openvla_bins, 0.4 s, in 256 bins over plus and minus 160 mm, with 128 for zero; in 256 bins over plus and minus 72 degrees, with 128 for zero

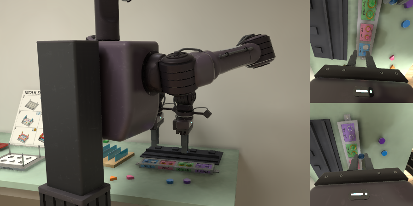R 116 178 1247, 2 98 18, -27 18 -95, 19. L 1 164 1335, 2 98 18, -27 18 -95, 26. Base. Camera 497, -1 -98 -18

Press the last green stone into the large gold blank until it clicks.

56 122 169 128 128 128 37 56 123 161 128 128 127 60 128 128 128
